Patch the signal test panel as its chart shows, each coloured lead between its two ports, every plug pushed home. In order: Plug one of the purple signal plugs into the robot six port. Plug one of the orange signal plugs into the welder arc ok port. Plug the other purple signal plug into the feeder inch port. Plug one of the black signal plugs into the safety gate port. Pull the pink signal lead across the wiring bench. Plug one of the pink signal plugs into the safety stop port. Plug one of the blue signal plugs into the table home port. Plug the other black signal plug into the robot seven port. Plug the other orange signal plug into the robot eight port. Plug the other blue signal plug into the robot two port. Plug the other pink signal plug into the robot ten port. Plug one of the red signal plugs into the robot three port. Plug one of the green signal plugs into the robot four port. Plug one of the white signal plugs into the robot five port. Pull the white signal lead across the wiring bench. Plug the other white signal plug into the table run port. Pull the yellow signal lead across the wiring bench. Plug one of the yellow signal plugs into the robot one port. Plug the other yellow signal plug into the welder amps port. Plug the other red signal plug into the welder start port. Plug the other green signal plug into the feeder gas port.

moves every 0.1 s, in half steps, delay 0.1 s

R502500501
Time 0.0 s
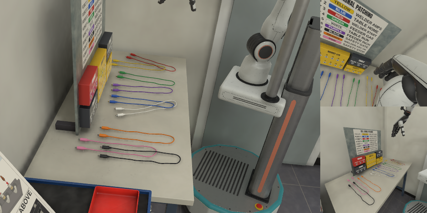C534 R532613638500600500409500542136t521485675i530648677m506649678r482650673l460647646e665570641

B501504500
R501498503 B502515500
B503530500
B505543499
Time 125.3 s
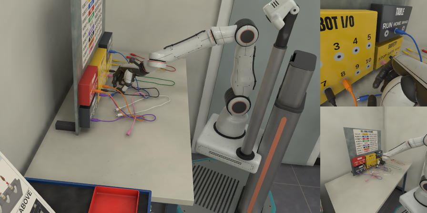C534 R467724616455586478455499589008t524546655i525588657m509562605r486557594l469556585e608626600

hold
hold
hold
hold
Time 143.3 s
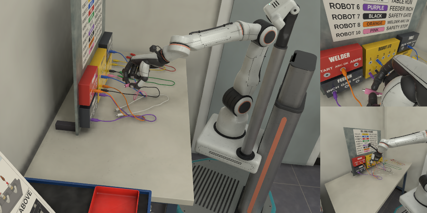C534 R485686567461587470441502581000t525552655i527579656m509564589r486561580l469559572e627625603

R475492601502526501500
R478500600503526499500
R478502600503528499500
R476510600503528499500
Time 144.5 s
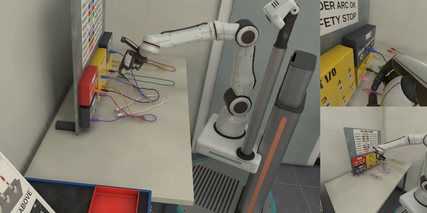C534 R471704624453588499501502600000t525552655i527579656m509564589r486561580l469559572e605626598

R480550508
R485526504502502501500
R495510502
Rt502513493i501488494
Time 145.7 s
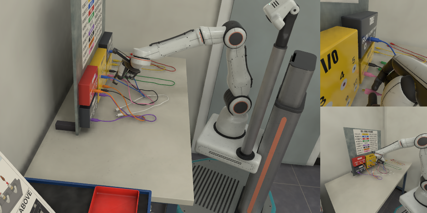C534 R464716626452588504509500600000t525552655i526580657m509564589r485562579l468560572e594629597

R486498502
R488498501499500502500i501493496l501499501
R490496502
R493496501
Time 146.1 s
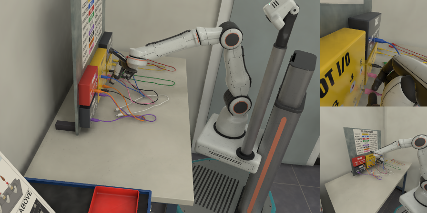C534 R460716626452587505510500600000t525552655i526580657m509564589r485562579l469560572e590630597

R496498500
Rt502509496i502491496
Rt502510495i502490495
Rt502512494i502489494
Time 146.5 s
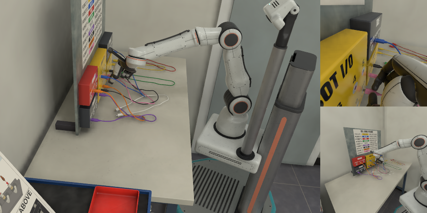C534 R459716626451587505510500600000t525552655i526579657m509564589r485562579l469559572e589630597

Rt502516492i503485492m500500501r500499500
R497498501t503522488i504479487
Rt503523488i504479487
R496496500i503478487
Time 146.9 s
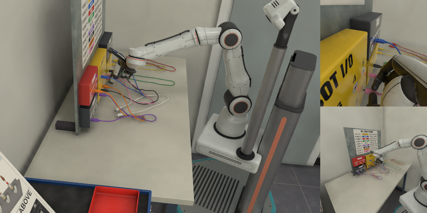C534 R459716626451587505510500600000t525552654i527579656m509564589r485561579l469559572e589630597

R495496497m500500499r500501500
R493496496t504523487
R490496497
R488496497
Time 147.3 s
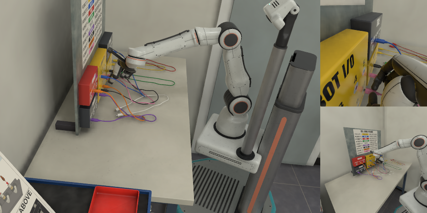C534 R459716626452587505510500599000t525553655i527579657m509564589r486561580l469559572e589630597

R486496497
R484496497
R484498497
R484496497
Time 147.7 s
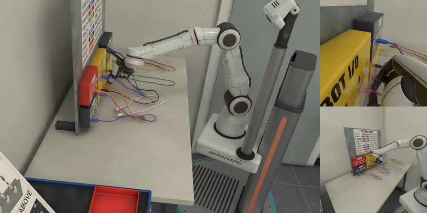C534 R457716626452587505510500599000t524553654i527580657m509564589r486561580l469559572e587631597

R481496497
hold
Rt505522488i504477486
hold
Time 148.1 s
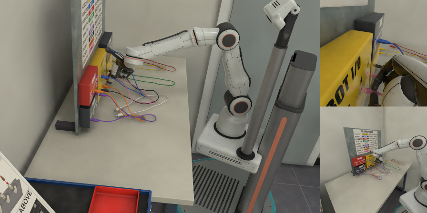C534 R456715626451587505510501599000t522553654i526580657m509564589r486561580l469559572e587631597

hold
R490498497t505517492i504482490
R495498497t501506497i501493497
R497498496t500499500i500501500
R500498496t500498500
R501500498t500498500i500501500
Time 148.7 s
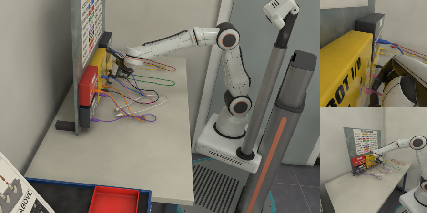C534 R456715626451587505510500600000t521553654i526581657m509564589r486561580l469559572e587631597

R505498498t500497500i500501500
R521490499t501494500i500505499m500499503r500499502l500499502
R538476501t502495500i499506499m500499508r500500505l500500504
R545452509500502500500m500499508r500497508l500499505
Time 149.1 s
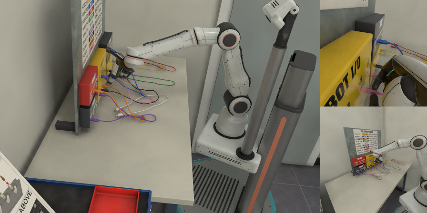C534 R458715625451587504510500600004t521549654i525585657m509564589r486561580l469559573e589630597

R544432519500504500500t502499501i500501500m500500509r500499504l500499505
R530416535500506500500i500499500m500499508r500496506l502497505
R516412550501508498500m500498505r500497505l502498504
R510418567501508498500m499500503r500498504l501498504
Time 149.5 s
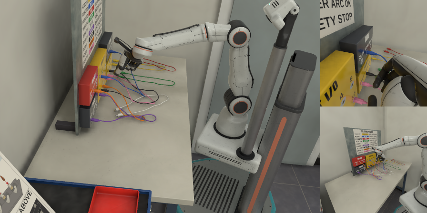C534 R466701629451587506512500599009t524546655i525588657m509562601r486558588l469557580e599627598

R510434580500508500500m499501502r500501502l500500503
R514452594500508500500m500501502r500501502
R519466603502508501500
R522480606502508501500
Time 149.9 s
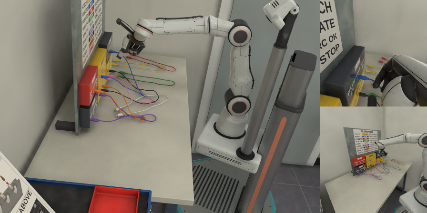C534 R469687646452587508518500598008t524546655i525588657m509562605r486557593l469556584e601627601

R522488604502508501500
R523494607502508501500
R523496607502508501500
R522498606502508501500
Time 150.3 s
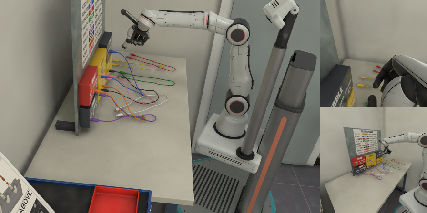C534 R473684670453587511523500597008t524546655i525588657m509562605r486557593l469556584e600627604

R522498606502506501500
R522498606504506502500
R522502604504508502500
R521508604502508501500
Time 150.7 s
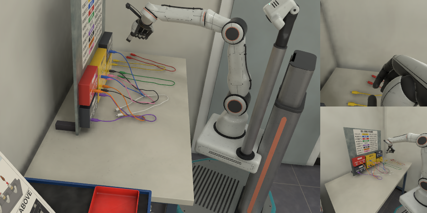C534 R478684693453587513527500596008t524546655i525588657m509562605r486557593l469556584e597628609

R521516602502508501500
R521528599502510501500
R520542592504510502500
R517562579504508502500
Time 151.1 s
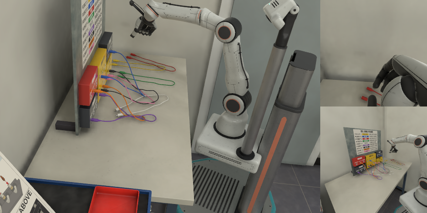C534 R482687716454587515532501595008t524546655i525588657m509562605r486557593l469556584e592631617

R515578565504508502500
R510592552502510501500
R507598541502510501500
R498594530504508502500
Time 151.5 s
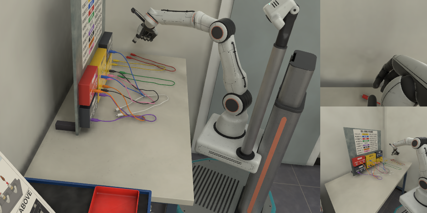C534 R486704732455587518538500593008t524546655i525588657m509562605r486557593l469556584e587635625

R493586523
R488568516
R488546507500502500500
R493522501
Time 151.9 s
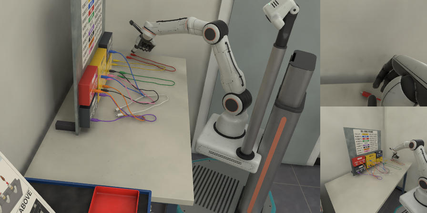C534 R484722738455587521541500591008t524546655i525588657m509562605r486557593l469556584e581640630

hold
R501498498
hold
hold
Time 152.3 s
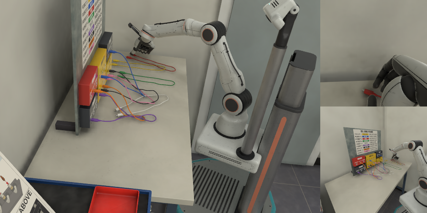C534 R483725739455587521542500591008t524546655i525588657m509562605r486557593l469556584e579641631

hold
R502498496
hold
hold
hold
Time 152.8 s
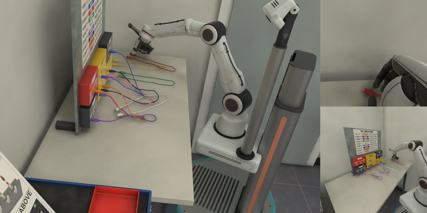C534 R483725738455587521542500591008t524546655i525588657m509562605r486557593l469556584e579641631

hold
R501502503
R501506507502502501500
R503506508
R504506506499502502500
R501506507
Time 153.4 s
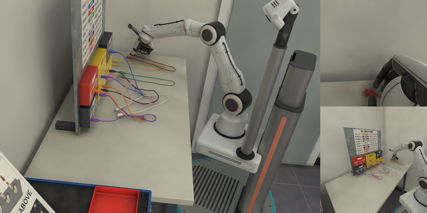C534 R483727739455587522542499591008t524546655i525588657m509562605r486557593l469556584e579642632

R501506507500502500500
R501504507
R504504506
R504506506
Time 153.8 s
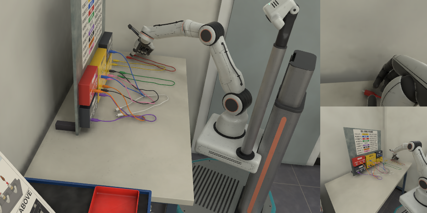C534 R483728741455587522543500590008t524546655i525588657m509562605r486557593l469556584e578643633

R504506506
R503506508500502500500
R503506508
R502506505
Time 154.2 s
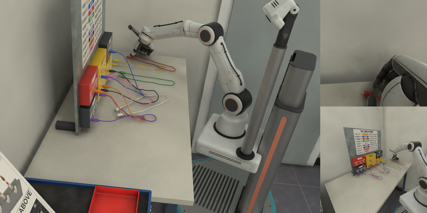C534 R484730743455587522544500590008t524546655i525588657m509562605r486557593l469556584e577644634

R502502505
R502502505
R502502505
R503504504
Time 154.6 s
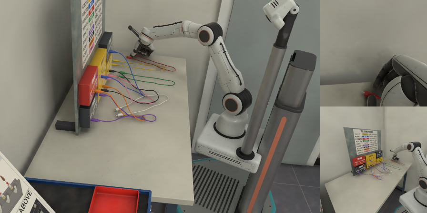C534 R484731745455587522544500590008t524546655i525588657m509562605r486557593l469556584e576645635

R504504502
R502506501
R502504501
R503506499
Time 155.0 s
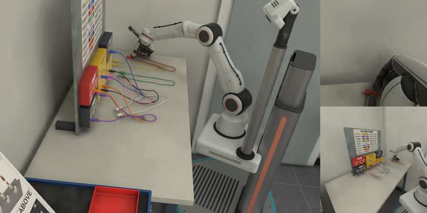C534 R484733745455587522544500590008t524546655i525588657m509562605r486557593l469556584e576645636

R501498498
hold
hold
hold
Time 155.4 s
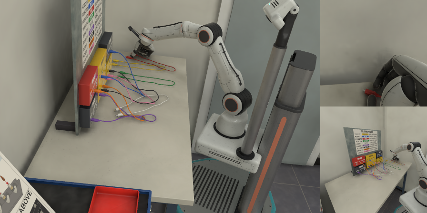C534 R484733745455587522544500590008t525546655i525588657m509562605r486557593l469556584e576645636

hold
hold
R503500499t500504500i501495500
Rt500505500
R503502499i501495500
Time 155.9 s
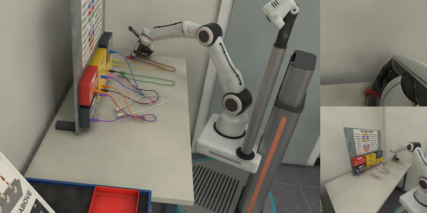C534 R484733745455587522544500590004t525548655i525585657m509562605r486557593l469556584e576645636

Rt499503500i500495500
Ri500495500
R502502501t499500499i500498499
Rt500505497i501494496m500500497r500501497l501500498
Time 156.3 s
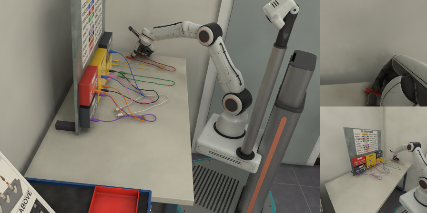C534 R484733745455587522544500590000t525550655i526581657m509562605r486557593l469556584e576645636

R501500498t501511494i502489493m500499495r500500496l501501496
R504486497t501513494i502488493r500500496
R507466495t501512495i502489495m500500495r500500496l501501496
R510442489499498502500t501507498i501493498m500500495r500500496l501501497
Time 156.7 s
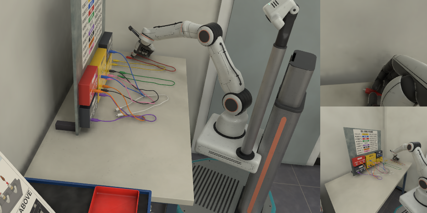C534 R484731745455587522544500590000t525552653i526579655m509561600r486557589l470557581e576645636

R509424482497496501500t501505498i501495498m500500496r500501496l501501497
R505412471496494500500t501506498i501494497m500500496r500501496l500501497
R498404463493494501500m500500496r500501496l500500497
R495402460491494500500t501508497i501493496m500500496r499501496l500501497
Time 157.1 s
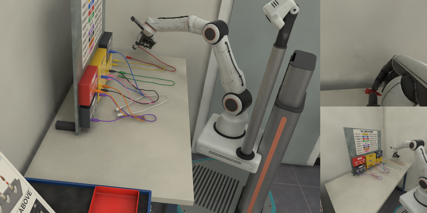C534 R485714740454587519542502591000t525551654i526580656m509562594r486558584l470558576e582640631

R495402455491492500500t501509496i502491495m500501497l500501497
R496410445490490502500t501511495i502490494m500501498r499502498
R493420432488490501500t501512495i502489494m500502498
R493436419489492499500t502513494i503487493r500502499l500500499
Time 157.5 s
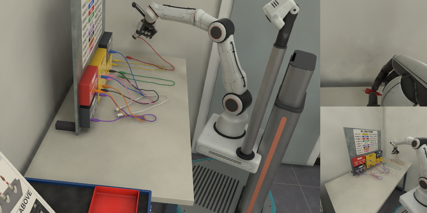C534 R484695729452587511536509593000t525552654i526579656m509563590r486559580l469559573e587635625

R491450409491492500500
R490464402490492502500t502514494i502486493
R489476399490492502500
R489488395491492500500
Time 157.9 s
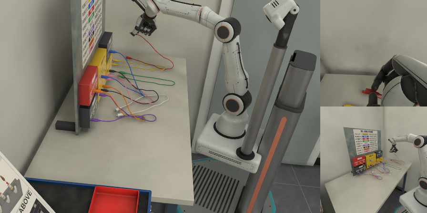C534 R482685708451587503532515594000t524552654i526579656m509564589r486561580l469559572e592631618

R491494395491492500500
R491498395491492500500
R490500397491492500500
R489500395491494500500
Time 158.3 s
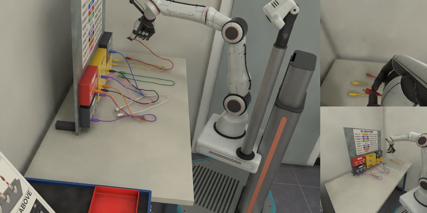C534 R479684685450587496527520594000t524552654i526579656m509564589r486561580l469559572e598628610

R489500395491494500500
R490500393491492500500
R492500394489492499500
R492500394489492499500
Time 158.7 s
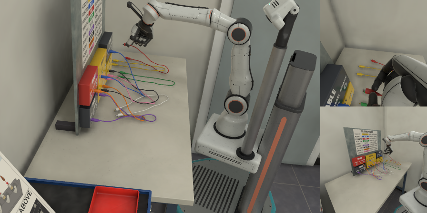C534 R476684662450586489522525594000t524552654i526579656m509564589r486561580l469559572e603627605

R490500397491492500500
R489500395490492502500
R491502395490492502500
R491506395491492500500
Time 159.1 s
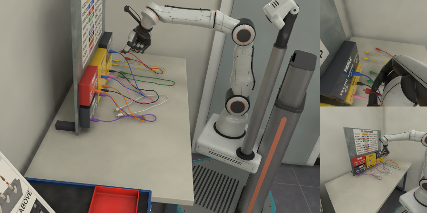C534 R474684639450585482518530594000t524552654i526579656m509564589r486561580l469559572e606626602

R490508397491492500500
R490512397488492501500
R490520402488490501500
R482534418490492502500
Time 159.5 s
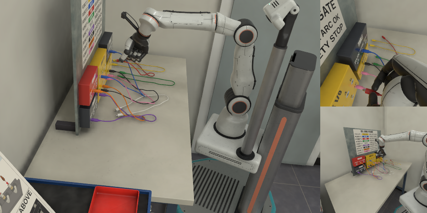C534 R471686616451583474513536592000t524552654i526579656m509564589r486561580l469559572e606626600

R477546438491494500500
R476546466494494499500
R478534489t503515493
R488520501
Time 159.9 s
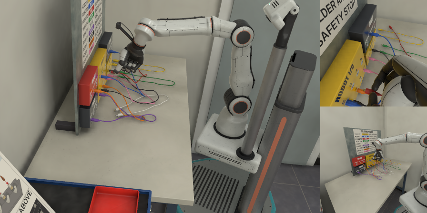C534 R466695604452582469509540591000t524552654i526579656m509564589r486561580l469559572e602627598

R499504502499500502500
R502498501
Rt502511495i502490495m500500499r500501499
Rt502506497i501494498
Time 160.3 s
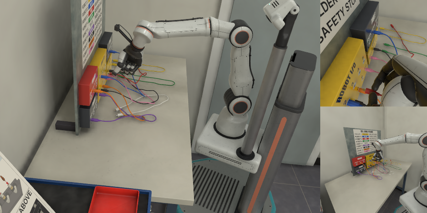C534 R465697604452582469508540591000t525552654i526579656m509564589r486561580l469559572e601627598

hold
R504498502i501494497
R503498504
R503498504
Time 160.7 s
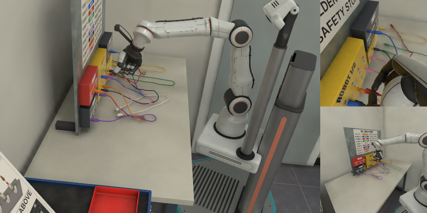C534 R465697604452582469508540591000t525552654i526580657m509564588r486561579l469559572e601627598

hold
hold
hold
hold
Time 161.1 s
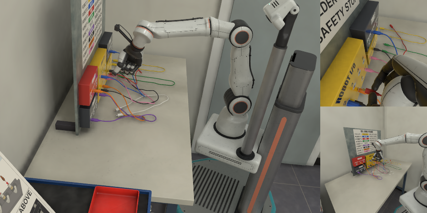C534 R465697605452582469508540591000t525552654i526580657m509564588r486561579l469559572e601627598

hold
hold
hold
hold
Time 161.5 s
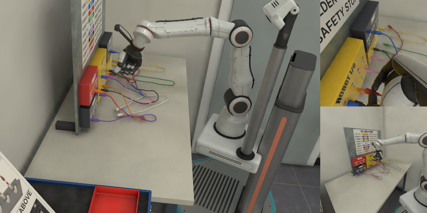C534 R465697605452582469508540591000t525552654i526580657m509564588r486561579l469559572e601627598

hold
R494498504499498502500
R484496506
R481496506499498502500
R483498503
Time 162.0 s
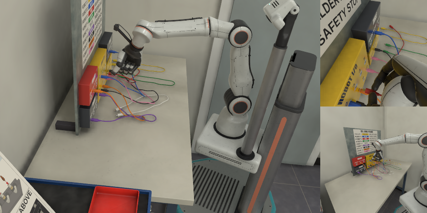C534 R463697605451581468507541591000t525552654i526580657m509564588r486561579l469559572e599627598

R486498502500498500500
R488498503
R490498502
R493496501
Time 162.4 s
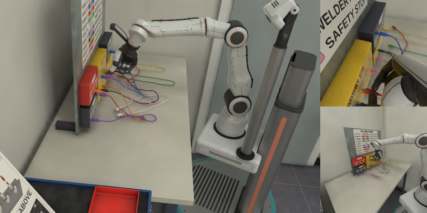C534 R459697605452581467506541591000t525552654i526580657m509564588r486561579l469559572e596628598

hold
R499498502t501508497i502492496m500500501
Rt501509496i502490494
Rt502511496i502489494
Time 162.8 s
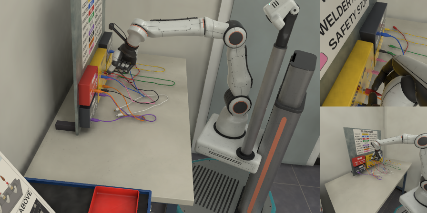C534 R458697606452581467506541591000t525552654i526580657m509564588r486561579l469559572e595628598

R500500500t502514493i502486492r499500500
Rt503522489i504480488l501500501
Rt504523488i505479487
R498498499i505478487l501500500
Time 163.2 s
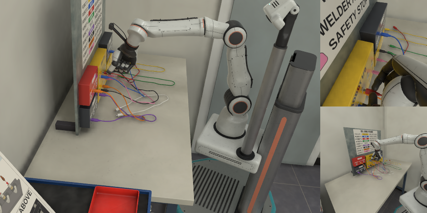C534 R458697606452581467506541591000t524552654i526579656m509564589r485561579l469559572e595628598

R496498498
R494498499
R492498498
R490498497499500502500
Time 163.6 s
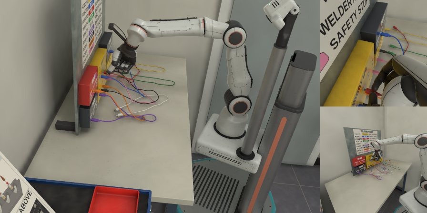C534 R458697605452581467506541591000t525552654i526579657m509564589r485561580l469559572e594629598

R487496498
R487496498
R485496499
R486498497
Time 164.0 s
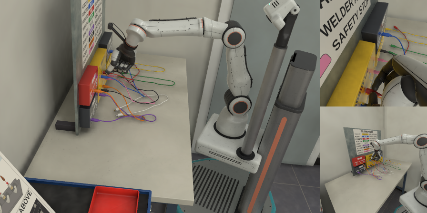C534 R456697605451581467507541591000t524553654i526579657m509564589r485561580l469559572e593629598

R486498497
R486498497
R486498497
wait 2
R492498498t502511495i502488494
R496498498t501500500i500499500l500500501
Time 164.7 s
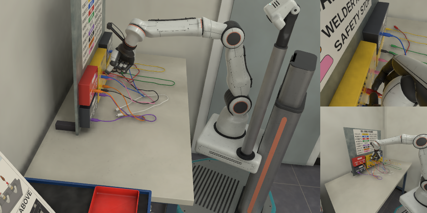C534 R456697605451581467507541591000t523553654i526580657m509564589r485561580l469559572e592629598

R499498497t500499500i500501500l500500501
R502498496t500498500i500501500l501500500
Rt500497500i500501500l501500500
R505498498t500497500i500502500
